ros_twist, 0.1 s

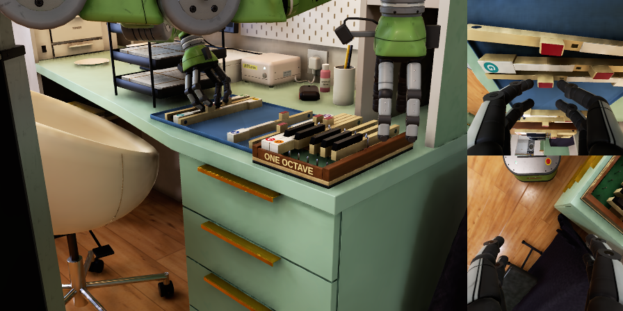R 553 94 176, 0 0 -100, 0 100 0, 126, tips 18 -74 147, 18 74 147, -18 74 147, -18 -74 147. L 150 622 52, 36 -28 -89, 61 79 0, 36, tips 19 26 147, 18 -26 147, -18 -26 146, -18 26 146. Base. Camera 472 -701 407, -19 92 -35, 98 19 -3

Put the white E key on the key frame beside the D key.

right_twist: {linear: {x: 0.000, y: 0.000, z: 0.000}, angular: {x: 0.00, y: 0.00, z: 0.00}}
right_gripper: {position: 0.126}
right_thumb: {thumb_x: 0.000, thumb_y: 0.000, thumb_z: 0.000}
right_index: {index_x: 0.000, index_y: 0.000, index_z: 0.000}
right_middle: {middle_x: 0.000, middle_y: 0.000, middle_z: 0.000}
right_ring: {ring_x: 0.000, ring_y: 0.000, ring_z: 0.000}
left_twist: {linear: {x: 0.000, y: 0.000, z: 0.000}, angular: {x: 0.00, y: 0.00, z: 0.00}}
left_gripper: {position: 0.036}
left_thumb: {thumb_x: 0.000, thumb_y: 0.000, thumb_z: 0.000}
left_index: {index_x: 0.000, index_y: 0.000, index_z: 0.000}
left_middle: {middle_x: 0.000, middle_y: 0.000, middle_z: 0.000}
left_ring: {ring_x: 0.000, ring_y: 0.000, ring_z: 0.000}
cmd_vel: {linear: {x: 0.000, y: 0.000}, angular: {z: 0.00}}
